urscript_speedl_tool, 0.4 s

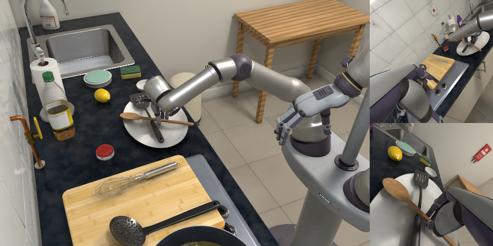R -108 866 1095, 1 100 0, 3 0 100, 9, tips 17 37 138, 24 64 139, 5 62 138, -12 58 134. L 299 591 688, 0 100 0, 100 0 6, 106, tips 17 12 136, 28 -115 137, 5 -116 138, -18 -116 134. Camera 1810, -1 63 78, 100 1 0

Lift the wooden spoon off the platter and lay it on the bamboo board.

speedl(in_tool([0.000, 0.000, 0.000, 0.00, 0.00, 0.00]), a=5) # right
rq_move(212) # right
set_thumb([0.000, -0.009, 0.001]) # right
set_index([0.001, 0.013, 0.000]) # right
set_middle([0.000, 0.013, 0.001]) # right
set_ring([-0.003, 0.024, 0.000]) # right
speedl(in_tool([0.000, 0.000, 0.000, 0.00, 0.00, 0.00]), a=5) # left
rq_move(0) # left
set_thumb([0.000, 0.000, 0.000]) # left
set_index([0.000, 0.000, 0.000]) # left
set_middle([0.000, 0.000, 0.000]) # left
set_ring([0.000, 0.000, 0.000]) # left
